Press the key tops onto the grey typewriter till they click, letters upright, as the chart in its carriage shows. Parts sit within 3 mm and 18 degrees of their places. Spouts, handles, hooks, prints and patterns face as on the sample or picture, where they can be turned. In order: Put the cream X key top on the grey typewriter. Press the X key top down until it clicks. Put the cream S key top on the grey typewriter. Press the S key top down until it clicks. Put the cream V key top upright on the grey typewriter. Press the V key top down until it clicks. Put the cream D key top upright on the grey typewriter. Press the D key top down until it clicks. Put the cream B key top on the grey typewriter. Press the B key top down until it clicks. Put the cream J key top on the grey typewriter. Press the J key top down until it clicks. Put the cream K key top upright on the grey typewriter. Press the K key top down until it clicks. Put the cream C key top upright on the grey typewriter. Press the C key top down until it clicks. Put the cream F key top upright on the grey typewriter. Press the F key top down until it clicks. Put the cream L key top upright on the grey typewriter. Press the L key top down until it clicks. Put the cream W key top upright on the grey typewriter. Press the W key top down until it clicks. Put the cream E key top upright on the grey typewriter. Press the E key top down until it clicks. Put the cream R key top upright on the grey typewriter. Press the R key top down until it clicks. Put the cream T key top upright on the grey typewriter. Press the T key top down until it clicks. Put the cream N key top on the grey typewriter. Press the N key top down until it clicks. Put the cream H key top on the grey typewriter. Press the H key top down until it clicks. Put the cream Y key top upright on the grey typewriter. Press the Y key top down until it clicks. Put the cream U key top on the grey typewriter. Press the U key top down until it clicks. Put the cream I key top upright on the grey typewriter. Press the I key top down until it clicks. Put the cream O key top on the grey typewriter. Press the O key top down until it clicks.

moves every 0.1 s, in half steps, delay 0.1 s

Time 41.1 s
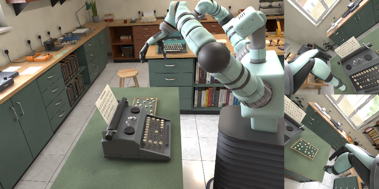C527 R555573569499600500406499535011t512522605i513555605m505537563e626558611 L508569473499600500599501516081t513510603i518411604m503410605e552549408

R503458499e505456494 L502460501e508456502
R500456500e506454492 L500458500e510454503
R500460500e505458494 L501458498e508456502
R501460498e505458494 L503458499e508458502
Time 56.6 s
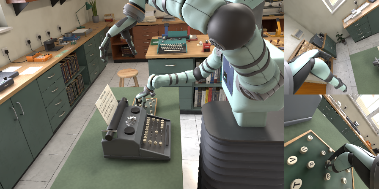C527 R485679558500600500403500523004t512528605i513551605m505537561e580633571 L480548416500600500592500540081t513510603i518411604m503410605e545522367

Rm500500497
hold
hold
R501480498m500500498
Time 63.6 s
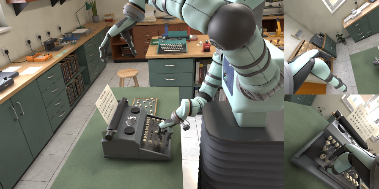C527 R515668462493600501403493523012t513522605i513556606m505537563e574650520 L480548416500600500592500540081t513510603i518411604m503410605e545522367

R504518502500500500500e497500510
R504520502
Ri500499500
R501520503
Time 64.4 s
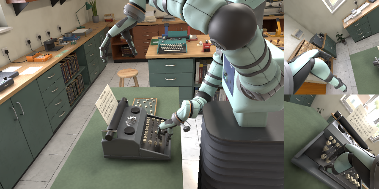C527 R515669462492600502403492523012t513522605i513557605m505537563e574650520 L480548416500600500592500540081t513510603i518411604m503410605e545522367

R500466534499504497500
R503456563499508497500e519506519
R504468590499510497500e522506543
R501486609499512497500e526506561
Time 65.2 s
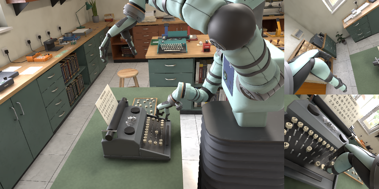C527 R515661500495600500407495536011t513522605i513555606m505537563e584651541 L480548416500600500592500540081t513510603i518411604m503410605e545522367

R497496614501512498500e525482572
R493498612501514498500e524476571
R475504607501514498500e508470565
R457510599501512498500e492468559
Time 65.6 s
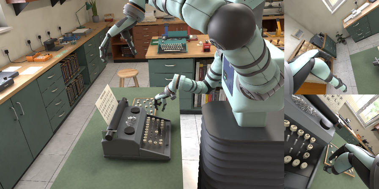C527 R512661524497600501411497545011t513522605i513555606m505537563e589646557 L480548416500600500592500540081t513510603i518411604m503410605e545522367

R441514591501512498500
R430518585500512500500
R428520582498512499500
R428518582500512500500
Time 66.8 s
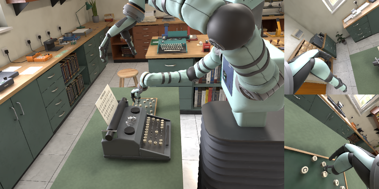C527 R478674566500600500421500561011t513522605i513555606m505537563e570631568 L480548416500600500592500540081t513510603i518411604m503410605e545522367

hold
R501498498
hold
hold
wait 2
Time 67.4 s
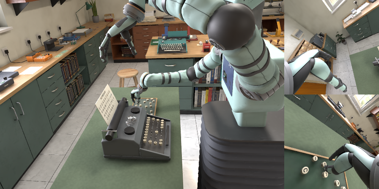C527 R477674566500600500421500561011t513522605i513555606m505537563e569631568 L480548416500600500592500540081t513510603i518411604m503410605e545522367

hold
R502496496
hold
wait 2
R503502499500496500500
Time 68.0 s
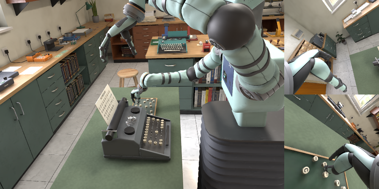C527 R477674565500600500421500561011t513522605i513555606m505537563e569632568 L480548416500600500592500540081t513510603i518411604m503410605e545522367

R503506499500490500500
R501512498500488500500
R501514498500490500500
R503514499500494500500
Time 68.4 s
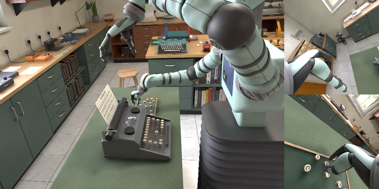C527 R477677565500600500417500555011t513522605i513555606m505537563e570631568 L480548416500600500592500540081t513510603i518411604m503410605e545522367

R502512501
hold
R501498498
hold
hold
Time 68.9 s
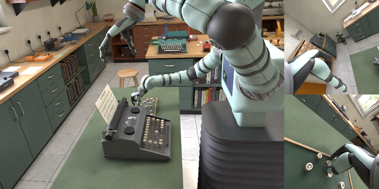C527 R477679565500600500416500554011t513522605i513555606m505537563e570632568 L480548416500600500592500540081t513510603i518411604m503410605e545522367

Rt500504500i500496500
Rt500506500i500494500
Rt500506500i501493500
Rt500506500i501493500
Rt500504499i501496499
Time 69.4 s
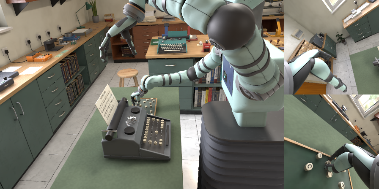C527 R477679565500600500416500554005t513526605i513551606m505537563e570632568 L480548416500600500592500540081t513510603i518411604m503410605e545522367

R503498499t501507497i501493497m500500498
Rm500500497
hold
Rm500500497
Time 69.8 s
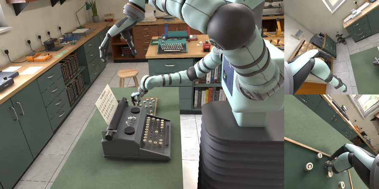C527 R477679565500600500416500554004t513527604i513550605m506537560e570632568 L480548416500600500592500540081t513510603i518411604m503410605e545522367

hold
hold
R503476499t500506499m500500497
R508456493
R528450467500498500500
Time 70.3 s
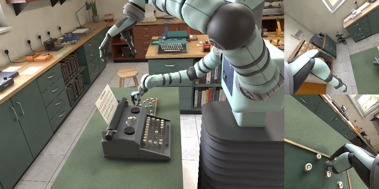C527 R477676565500600500416500554004t513527604i513550605m506537557e570631568 L480548416500600500592500540081t513510603i518411604m503410605e545522367

R549452437
R562458420500498500500e529520493
R572464411500496500500
R574468406
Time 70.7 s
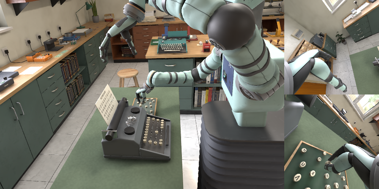C527 R490666549499600500415499552004t513527605i513550605m506537556e578636568 L480548416500600500592500540081t513510603i518411604m503410605e545522367

R575470404499496497500
R571470404
R564472400501498498500
R544480390500496500500e494538418
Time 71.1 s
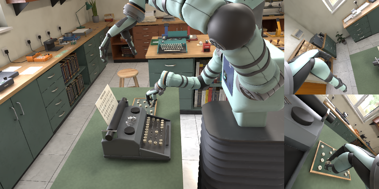C527 R506660528500600500414499550004t513527605i513550605m506537556e582645555 L480548416500600500592500540081t513510603i518411604m503410605e545522367

R523490383e478530409
R505496378499496497500e471522401
R496498378e466512401
R494498379500498500500e467502408
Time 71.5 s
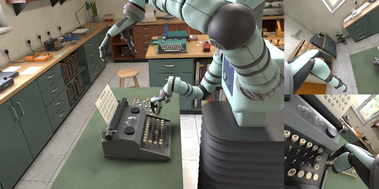C527 R508659501500600500412500548004t513527605i513550605m506537556e577650535 L480548416500600500592500540081t513510603i518411604m503410605e545522367

R494500379499496502500e469496413
R494500382e469490418
R495500384498496499500e458480433
R495500398t502507498i501495498e449472455
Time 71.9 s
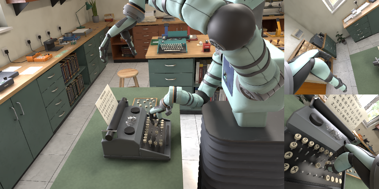C527 R506660475500600501411500546004t513527605i513550605m506537556e569648516 L480548416500600500592500540081t513510603i518411604m503410605e545522367

R496504417497498501500e451470472
R497512449497498501500e461478493
R500516478e469484511
R503512495e478490516
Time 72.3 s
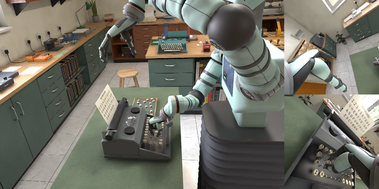C527 R505662462500600501411500545004t514528604i513550605m506537556e561643513 L480548415500600500592500540081t513510603i518411604m503410605e545522367

R502504501e487492511
Re493496505
hold
hold
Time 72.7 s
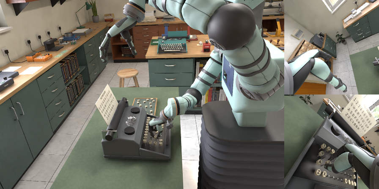C527 R505663461500600500411500545004t514528604i513550605m506537556e559642514 L480548416500600500592500540081t513510603i518411604m503410605e545522367

hold
hold
R502496505
hold
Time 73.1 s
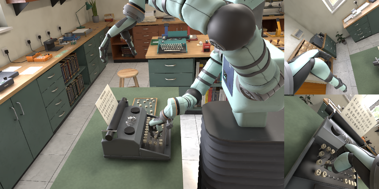C527 R505663462500600500411500545004t514528604i513550605m506537556e559642515 L480548416500600500592500540081t513510603i518411604m503410605e545522367

hold
hold
R502506501500496500500
R502514501500494500500
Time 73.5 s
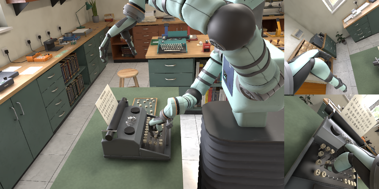C527 R505663462500600500410500545004t514528604i513550605m506537556e559642515 L480548416500600500592500540081t513510603i518411604m503410605e545522367

R501514503
R501512503500498500500t500506499
hold
R504500502
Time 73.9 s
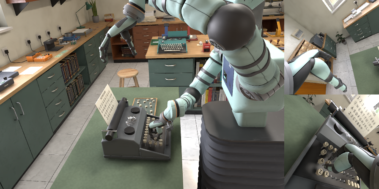C527 R505667462500600500409500542004t514527605i513550605m506537556e558641517 L480548416500600500592500540081t513510603i518411604m503410605e545522367

hold
hold
Rt500505498i500496499
Rt500502500i500499500
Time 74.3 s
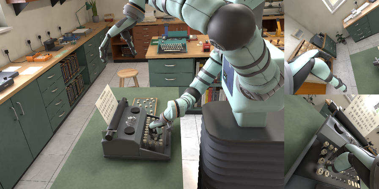C527 R505667462500600500409500542004t514527605i513550605m506537556e558641517 L480548416500600500592500540081t513510603i518411604m503410605e545522367

Rt500499500i500501500
Rt500499500i500501500
Rt500498500i500502500
Rt500497500i500502500
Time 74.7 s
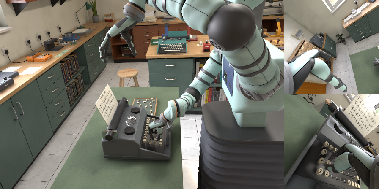C527 R505667462500600500409500542007t514526605i513552605m506537556e558641517 L480548416500600500592500540081t513510603i518411604m503410605e545522367

Rt500496500i500503500
Rm500500502
R502498501m500499503
Rt499500500m500499504
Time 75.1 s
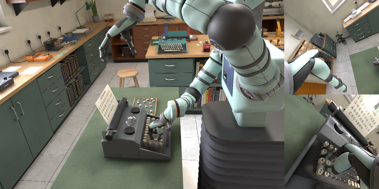C527 R505667462500600500409500542011t514522605i513555605m506537557e558641517 L480548416500600500592500540081t513510603i518411604m503410605e545522367

R502496501i499501500m500499503
R504486502m500500503
R505476503501500503500
R516478499503500506500
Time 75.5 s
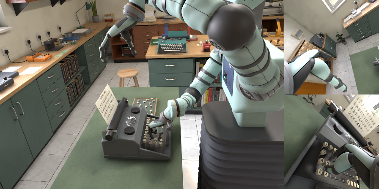C527 R505665462500600500409500542011t513522605i512556605m506536561e559642517 L480548416500600500592500540081t513510603i518411604m503410605e545522367

R526486498504500509500m500501501
R525492500503500508500e511506501
R518496500502500505500
R509498500
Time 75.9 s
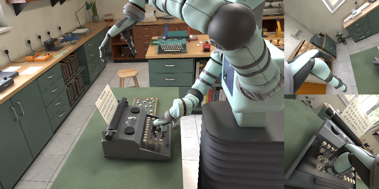C527 R509663461494600502409494542012t513522605i512556605m506537562e562643516 L480548416500600500592500540081t513510603i518411604m503410605e545522367

hold
hold
hold
hold
R499504497
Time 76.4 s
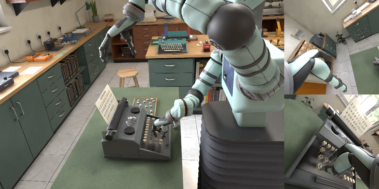C527 R509663461494600503409493542012t513522605i512556605m506537562e562643516 L480548416500600500592500540081t513510603i518411604m503410605e545522367

R497510494
R498514495
R501518498
R502518501t500500499
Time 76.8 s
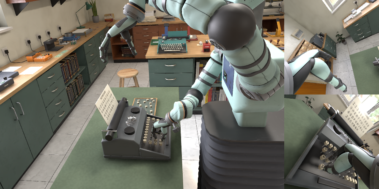C527 R509666460494600503409493542012t513522605i512556605m506537562e561643516 L480548416500600500592500540081t513510603i518411604m503410605e545522367

R504520502500500500500
R504522502
Ri501499500
R501520503
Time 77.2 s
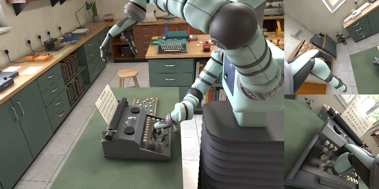C527 R509666460491600503410490542012t513522604i512557605m506537562e560642516 L481548416500600500592500540081t513510603i518411604m503410605e545522367

hold
R503516504i501499501
R504500502
R504482509498498495500e501502503
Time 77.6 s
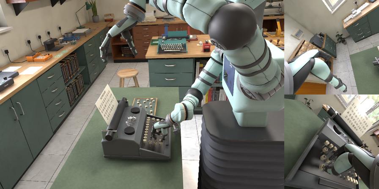C527 R509666460492600503410491542012t513522604i513556605m506537562e561643516 L480548416500600500592500540081t513510603i518411604m503410605e545522367

R505470546500488496500i500499501e498502546
R508468583500476496500e498498594
R511480608500470496500i499500500e495484633
R511490621502466496500e496462658
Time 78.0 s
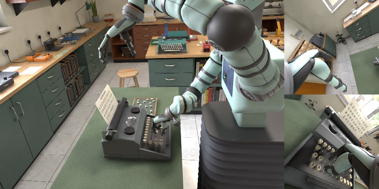C527 R509661472495600502405494531011t513522604i513556606m506537562e560642535 L480548415500600500592500540081t513510603i518411604m503410605e545522367

R512494624502466496500e505440667
R510496623500466496500
R508496622500466496500
R508496622500464496500
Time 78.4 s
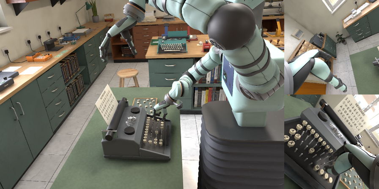C527 R511661499496600502400496505011t513522604i513556606m506537562e565626570 L480548416500600500592500540081t513510603i518411604m503410605e545522367

R503500619500464496500
R490506614499464497500e556394586
R462522598499464497500
R438536580499464497500
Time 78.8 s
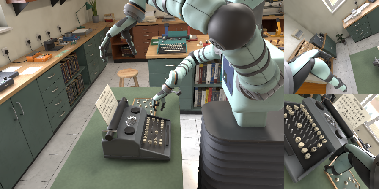C527 R511662522498600501402499481011t513522604i513556606m506537562e575609588 L480548416500600500592500540081t513510603i518411604m503410605e545522367

R432538561498468499500
R438534544498476499500
R459528526500484500500
R482522513501490503500
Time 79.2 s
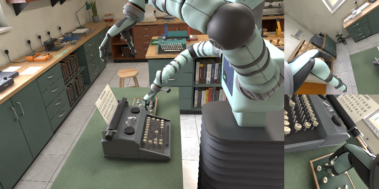C527 R496671537500600500409500458011t513522604i513556606m506537562e571601589 L480548416500600500592500540081t513510603i518411604m503410605e545522367

R495512504
R500502500500500500500
hold
hold
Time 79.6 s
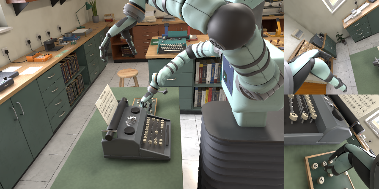C527 R494674539500600500411500455011t513522604i513556606m506537562e571602588 L480548416500600500592500540081t513510603i518411604m503410605e545522367

hold
hold
R502498496
hold
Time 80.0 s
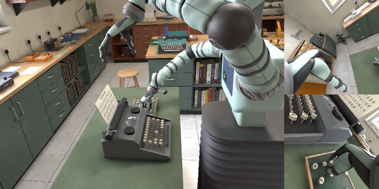C527 R494674538500600500411500455011t513522604i513556606m506537562e570602588 L480548416500600500592500540081t513510603i518411604m503410605e545522367

hold
hold
R502508496
R502520496
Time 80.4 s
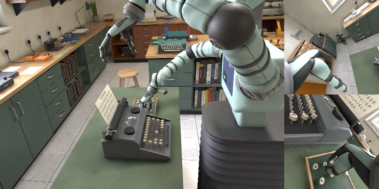C527 R494675538500600500411500455011t513522604i513556606m506537562e570603588 L480548416500600500592500540081t513510603i518411604m503410605e545522367

R503520499
R503514499
R503508499
hold
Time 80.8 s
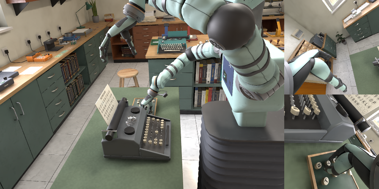C527 R494679538500600500411500455011t513522604i513556606m506537562e570605587 L480548416500600500592500540081t513510603i518411604m503410605e545522367

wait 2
Rt500504501i501493500
hold
Rt500505500i501493499
Rt500506500i501493500
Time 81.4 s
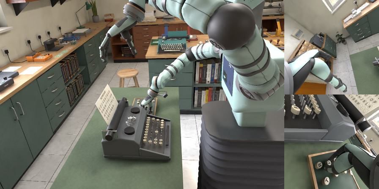C527 R494679538500600500411500455006t513525605i513550606m506537562e570605587 L480548416500600500592500540081t513510603i518411604m503410605e545522367

Rt500505499i500495499
Rt501507498i501493497m500500498
Rm500500497
hold
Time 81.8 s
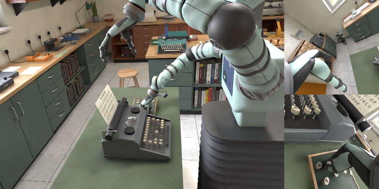C527 R494679538500600500411500455004t513526605i513548606m506537561e570605587 L480548416500600500592500540081t513510603i518411604m503410605e545522367

Rm500500497
hold
hold
R503478499t500506498m500500498
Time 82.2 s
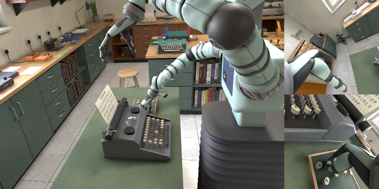C527 R494679538500600500411500455004t513526605i513549605m506537558e570605587 L480548416500600500592500540081t513510603i518411604m503410605e545522367

R505458496500494500500
R515452488500470500500
R530456482500446500500
R538462475500432500500
